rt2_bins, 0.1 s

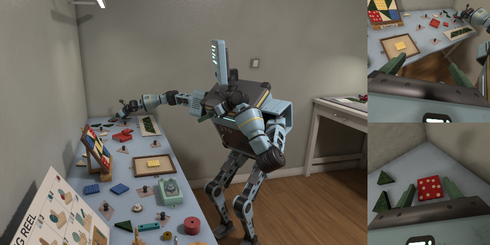R 401 -935 20, 49 -68 -54, -81 -58 -1, 71. L 391 18 249, 27 -80 -54, -94 -34 3, 110. Base. Camera 1348 874 637, -65 -69 -31, -73 69 0

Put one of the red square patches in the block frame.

0 128 128 128 130 127 128 90 128 128 128 128 128 128 0 128 128 128
